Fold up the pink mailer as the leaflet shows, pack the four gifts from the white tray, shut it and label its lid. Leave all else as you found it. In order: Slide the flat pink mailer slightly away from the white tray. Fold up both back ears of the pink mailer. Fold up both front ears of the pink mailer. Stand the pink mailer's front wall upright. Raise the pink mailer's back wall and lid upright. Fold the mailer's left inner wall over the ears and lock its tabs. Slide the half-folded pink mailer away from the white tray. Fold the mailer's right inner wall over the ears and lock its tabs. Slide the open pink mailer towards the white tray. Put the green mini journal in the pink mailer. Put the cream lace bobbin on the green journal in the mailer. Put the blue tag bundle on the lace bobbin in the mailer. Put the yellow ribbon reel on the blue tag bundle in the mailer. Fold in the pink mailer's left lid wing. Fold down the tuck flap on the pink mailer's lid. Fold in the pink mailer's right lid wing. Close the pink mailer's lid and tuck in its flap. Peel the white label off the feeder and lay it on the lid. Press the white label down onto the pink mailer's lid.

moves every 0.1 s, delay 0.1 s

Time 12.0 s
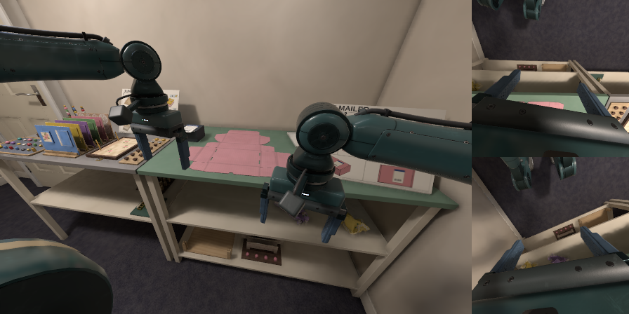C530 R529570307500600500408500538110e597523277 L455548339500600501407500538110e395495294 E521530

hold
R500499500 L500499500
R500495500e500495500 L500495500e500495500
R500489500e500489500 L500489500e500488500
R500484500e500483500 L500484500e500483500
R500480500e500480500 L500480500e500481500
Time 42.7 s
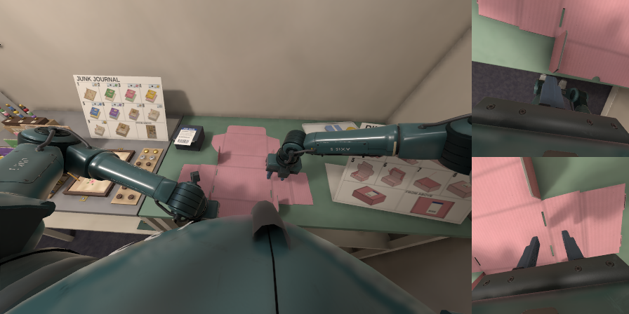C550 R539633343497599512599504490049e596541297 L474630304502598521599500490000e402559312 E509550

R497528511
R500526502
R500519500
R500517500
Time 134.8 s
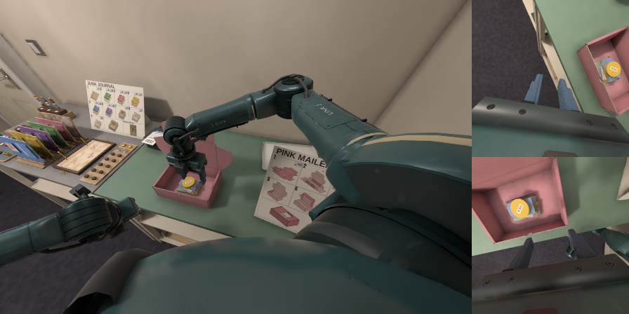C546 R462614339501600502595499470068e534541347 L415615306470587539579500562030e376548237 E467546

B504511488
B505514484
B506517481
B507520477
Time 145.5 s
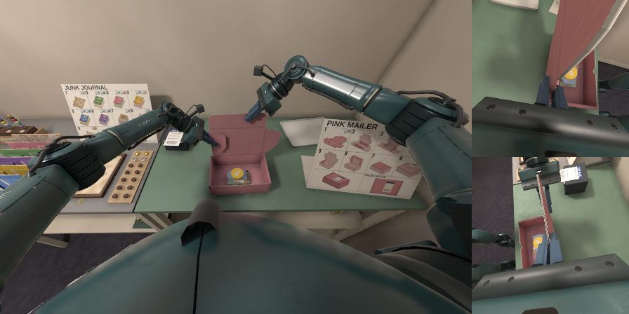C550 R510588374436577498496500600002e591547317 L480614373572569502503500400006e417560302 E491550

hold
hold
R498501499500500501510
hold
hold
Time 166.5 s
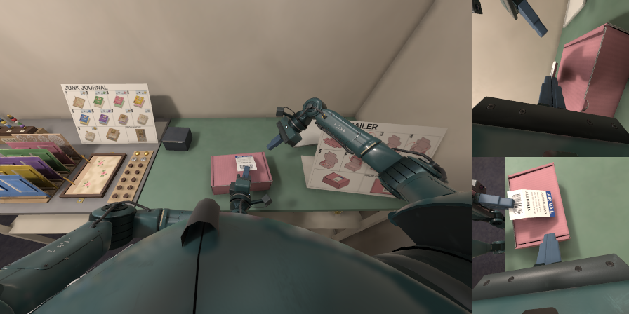C550 R534619366443582494490500599000e597574301 L510622346519513597501599486000e429592283 E491550

L500501500
hold
hold
R477507500 L500507500500499500500
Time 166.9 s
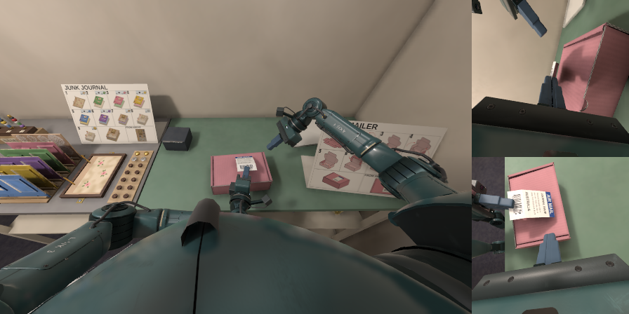C550 R534619366443582494490500599000e597574301 L510622346519513597501599486000e428592283 E491550

R453515499 L499514501
R443518499 L498517502500499500500
R447518499 L498516501500499500500
R463524499501501500500 L499510500
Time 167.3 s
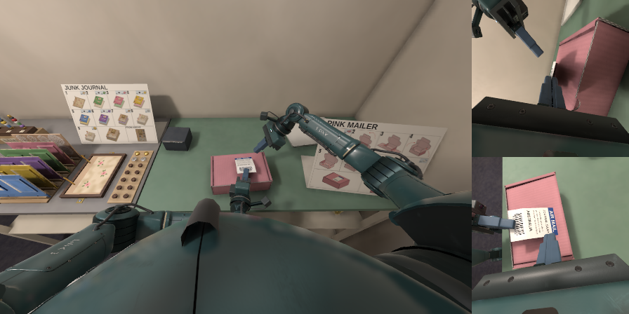C550 R518624366443582494490500599000e588577305 L510627347518513598502599487000e430593282 E491550

R480531500 L500503500
R492528500
R498519500 L500500500500500500514
R502511501 L501499499500500500500
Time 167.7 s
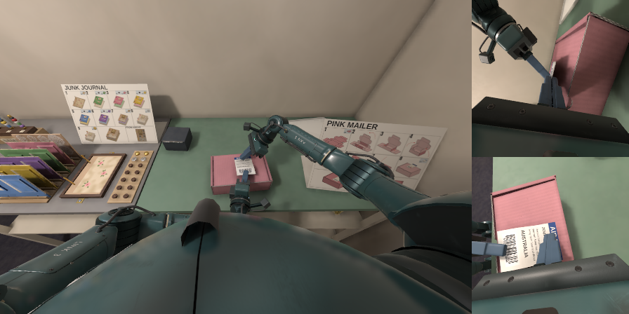C550 R506635366442582495490500600000e578582306 L509630347517513598502599486000e431594281 E491550

R502512500
hold
hold
hold
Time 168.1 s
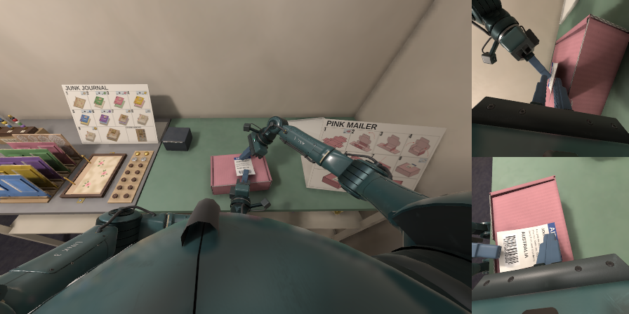C550 R506635367441581495490499600000e578582307 L509629347517513598502599486014e431594282 E491550

L500501500
L501500492
L499498482500500500516
L485492480
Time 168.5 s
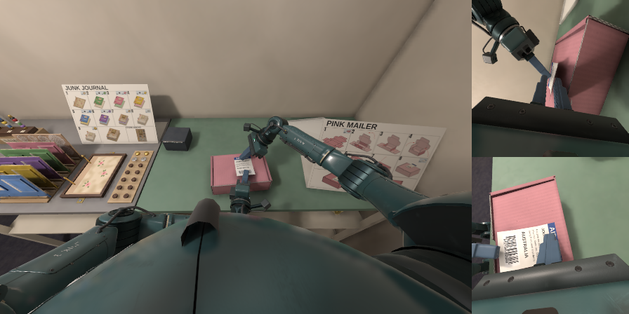C550 R506635367441581495490499600000e578582307 L510629345517513598502599487014e431595281 E491550

R502510499 L470485484
R502500499 L459479487
R503490496 L454477487e452484495
R504488481 L453476486e452480493
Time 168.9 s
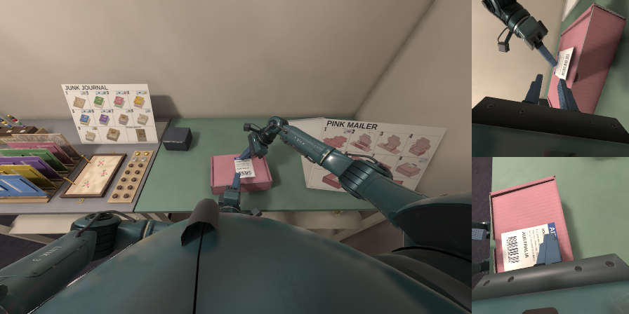C550 R507635366442581495490499600000e579582306 L498623336517513598502599486030e417593278 E491550

R505494466 L457477486500500500500
R503505474 L473486492
R501511492
R500514500 L499500502
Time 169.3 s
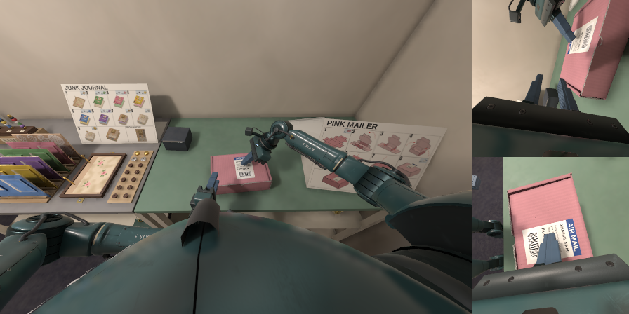C550 R508633356443582495491499600000e587583302 L481614331518513598502599486030e399585275 E491550

R500511501
R500499499e498502499 L500500500
R501489496e503500499
R502487482
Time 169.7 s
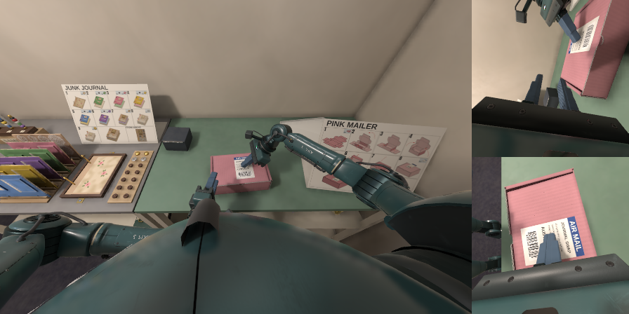C550 R508635356443582495491499600000e586584301 L481614331517513598502599486030e399585275 E491550

R504495467
R503505475
R501512492
R499514500
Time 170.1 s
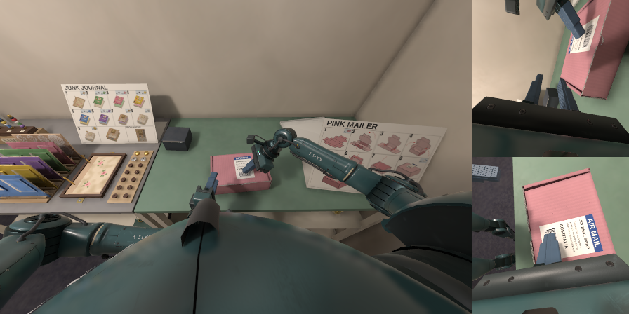C550 R509633346443582495491499600000e592585295 L481614331517513598502599487030e399585275 E491550

R500513500
hold
R501510500
hold
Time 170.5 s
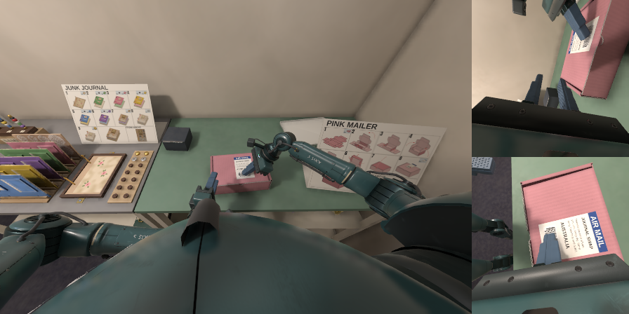C550 R509636347442581496491499600000e592585295 L481614331517513598502599487030e399585275 E491550

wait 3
L500501502
L500501503
hold
hold
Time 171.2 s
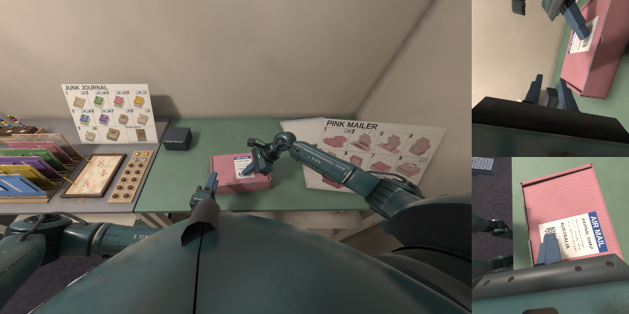C550 R509636347442581495490499600000e592585295 L481614332517513598502599487030e399585275 E491550

hold
R501500499
R502488499499500498530
R507469501
R515455502
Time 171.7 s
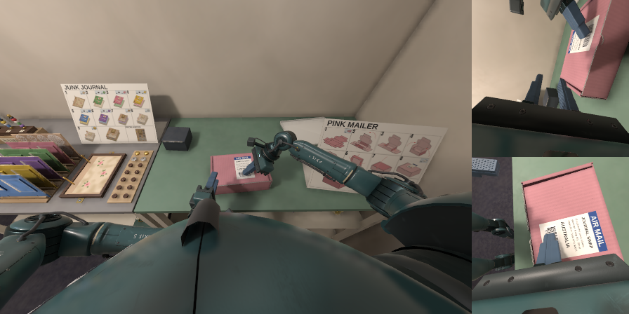C550 R509632346443582494490500600006e594583295 L481614332517513598502599486030e399585274 E491550

R526454502
R533461503
R522478502
R507493501
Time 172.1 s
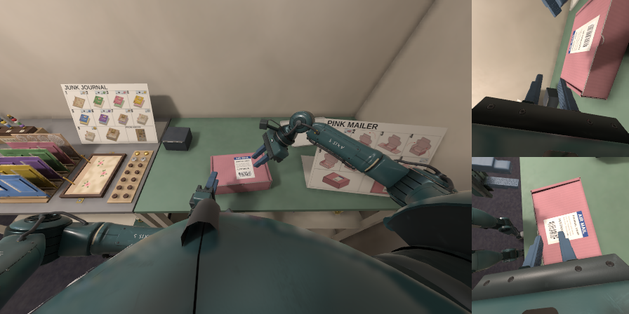C550 R520615347443582495491500600030e602576295 L481614332517513598502599486030e399585274 E491550

R500500500 L499501500
hold
hold
hold
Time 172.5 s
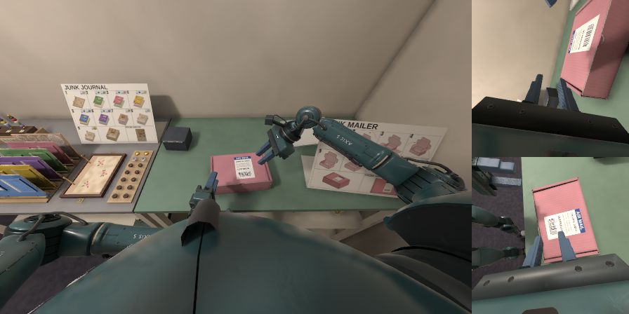C550 R521613347443582495491500600030e603575295 L481614332517513598502599486030e399585274 E491550

hold
hold
hold
hold
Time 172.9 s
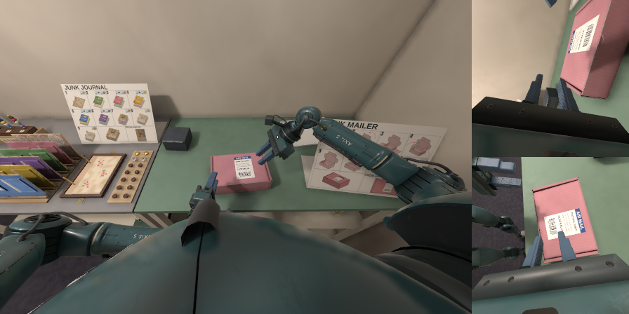C550 R521613347443582495491500600030e603575295 L481614332517513598502599486030e399585274 E491550

hold
hold
hold
hold
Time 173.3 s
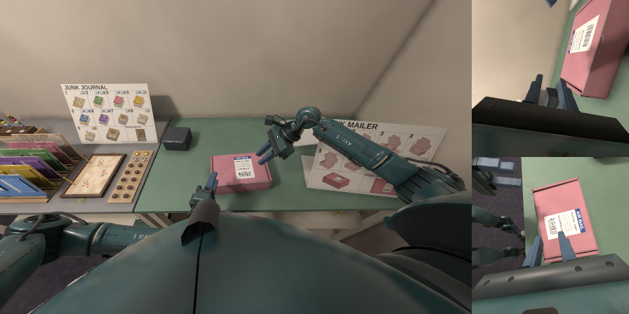C550 R521613347443582495491500600030e603575295 L481614332517513598502599486030e399585274 E491550

done
